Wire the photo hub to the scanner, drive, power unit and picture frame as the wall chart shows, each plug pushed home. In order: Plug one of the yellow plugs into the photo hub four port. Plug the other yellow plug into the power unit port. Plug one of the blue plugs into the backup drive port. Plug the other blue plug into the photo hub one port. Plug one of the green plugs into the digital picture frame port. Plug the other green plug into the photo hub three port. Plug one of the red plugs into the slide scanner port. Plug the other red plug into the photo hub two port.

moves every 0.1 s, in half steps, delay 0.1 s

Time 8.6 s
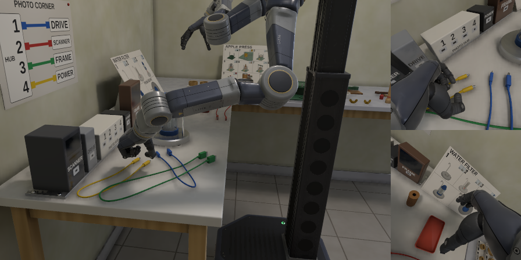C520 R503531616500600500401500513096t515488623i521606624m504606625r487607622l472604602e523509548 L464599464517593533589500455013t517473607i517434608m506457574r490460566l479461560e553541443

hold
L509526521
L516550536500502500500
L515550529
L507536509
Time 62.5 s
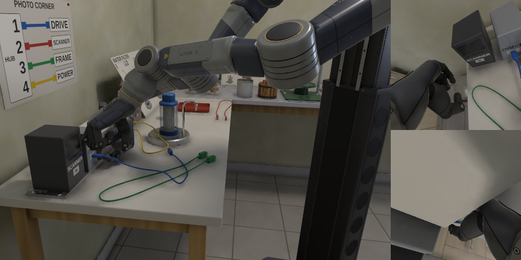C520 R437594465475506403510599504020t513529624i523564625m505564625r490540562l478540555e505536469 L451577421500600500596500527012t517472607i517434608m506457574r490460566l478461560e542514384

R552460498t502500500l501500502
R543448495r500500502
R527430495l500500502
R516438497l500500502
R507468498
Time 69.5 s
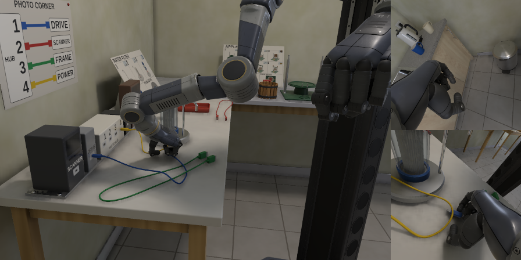C520 R478608488488595528592500539017t517524606i517570607m506544574r490540566l479539560e529536445 L550531345500600500585500553012t517472607i517434608m506457574r490460566l478461560e638520346

R523460485e525490478
R537454475
R528470483
R510490495
hold
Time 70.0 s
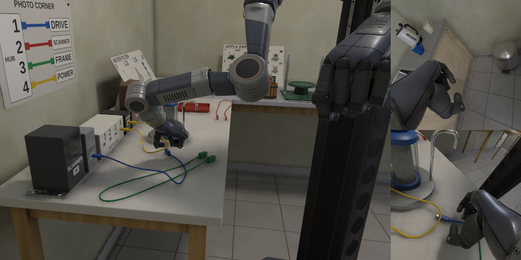C520 R483599484487595528592501539017t517524606i517570607m506544574r490540566l479539560e537534440 L550531345500600500585500553012t517472607i517434608m506457574r490460566l478461560e638519346

hold
hold
hold
hold
R499500502
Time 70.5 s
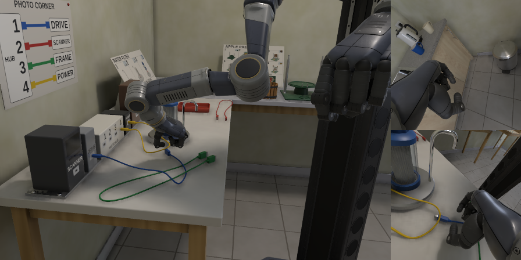C520 R483599484488595528592500539017t517524606i517570607m506544574r490540566l479539560e536534440 L549531345500600500585500553012t517472607i517434608m506457574r490460566l478461560e638519346

hold
hold
hold
hold
R490524520500488500500
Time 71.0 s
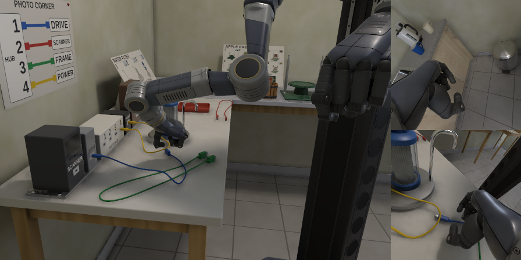C520 R483599484488595528592500539017t517524606i517570607m506544574r490540566l479539560e536534440 L550531345500600500585500553012t517472607i517434608m506457574r490460566l478461560e638519346

R480546535500478500500
R486548527500482500500
R494536511
R497520501
R495504496
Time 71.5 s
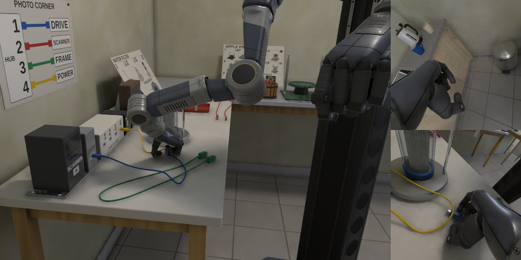C520 R479609489485595527587500549017t517524606i517570607m506544574r490540566l479539560e535538445 L549531345500600500585500553012t517472607i517434608m506457574r490460566l478461560e638519346

R493494495
R493490497
R492490499
R491492496
R489494494
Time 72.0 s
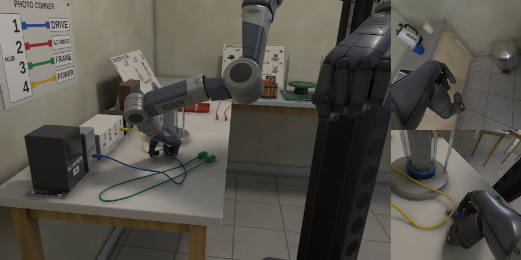C520 R477608487485595527587500549017t517524606i517570607m506544574r490540566l479539560e533537445 L550531345500600500585500553012t517472607i517434608m506457574r490460566l478461560e638519346

R488496493
R489498496
R491498496
R496490499
R504478500
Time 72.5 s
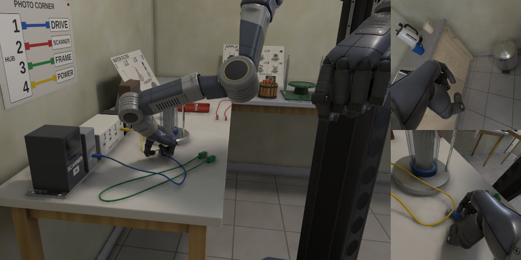C520 R474607485485595527587500549017t517524606i517570607m506544574r490540566l479539560e530536444 L550531345500600500585500553012t517472607i517434608m506457574r490460566l478461560e638520346

R529466492e533496480
R551460485
R538472491
R515490499
hold
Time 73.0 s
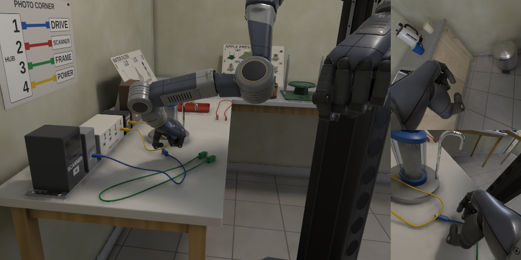C520 R482599483484595527587501549017t517524606i517570607m506544574r490540566l479539560e539536441 L550531345500600500585500553012t517472607i517434608m506457574r490460566l478461560e638520346

hold
hold
hold
R501470498498480499500
R498442493497458497500
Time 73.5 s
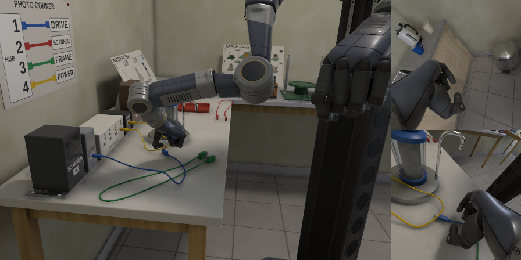C520 R481599483484595527586500551017t517524606i517570607m506544574r490540566l479539560e539536441 L549531345500600500585500553012t517472607i517434608m506457574r490460566l478461560e638520346

R498432493495450496500
R500434494495452496500
R498436493497452497500
R496438494500450496500e541506509
R496442494500450496500
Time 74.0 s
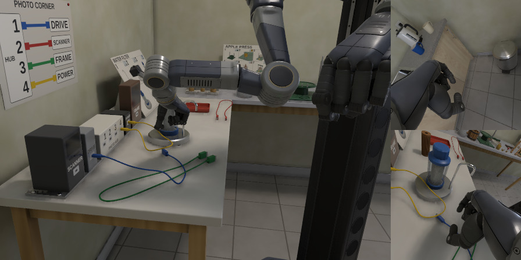C520 R481580480478596514554500584017t517524606i517570607m506544574r490540566l479539560e553538443 L550531345500600500585500553012t517472607i517434608m506457574r490460566l478461560e638520346

R498444493498452495500
R498446495498452495500
R498446495500452496500
R496448492500452496500
R496452494500450496500
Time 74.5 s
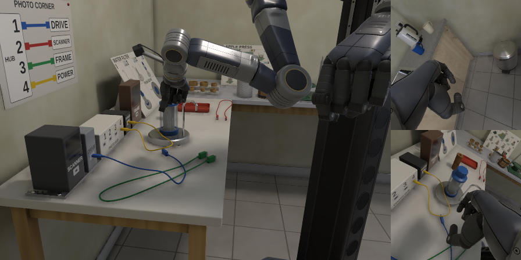C520 R480565477478598502511500599017t517524606i517570607m506544574r490540566l479539560e562541447 L550531345500600500585500553012t517472607i517434608m506457574r490460566l478461560e638520345

R496456494500450496500
R496456492501452496500
R496458492501452496500
R496458492502450494500
R491460490502450494500
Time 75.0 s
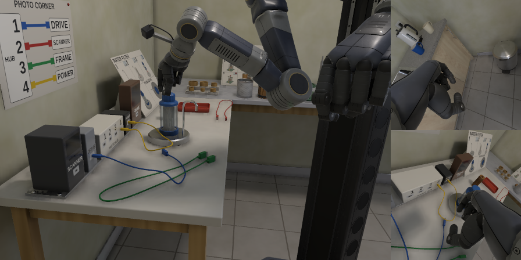C520 R479553474484598494465500593017t517524606i517570607m506544574r490540566l479539560e564543452 L550531345500600500585500553012t517472607i517434608m506457574r490460566l478461560e638520345

R485464488501452496500
R478468485503452497500
R473470481503452497500e473488475
R472470479503450497500
R472470479503450497500
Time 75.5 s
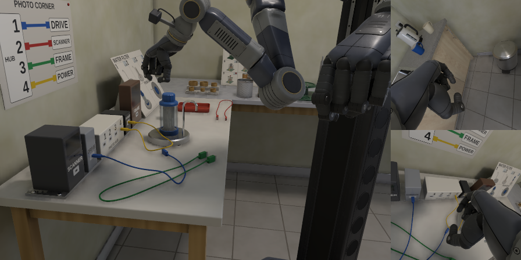C520 R473543469492599491426500568017t517524606i517570607m506544574r490540566l479539560e558542449 L550531345500600500585500553012t517472607i517434608m506457574r490460566l478461560e638520346

R477472483503452499500
R480476486503452499500
R485480490504450500500
R488482493504450500500
R489482496504452500500
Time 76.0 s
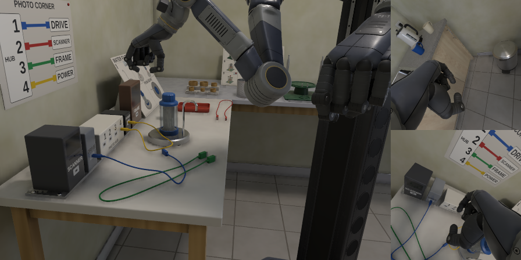C520 R468537464498600492404500527017t517524606i517570607m506544574r490540566l479539560e548539443 L550531345500600500585500553012t517472607i517434608m506457574r490460566l478461560e638520346

R491482496504452500500
R501486498504450500500e459486491
R511488500504450500500e465488496
R523490502504452501500e473496503
R533494502504452501500
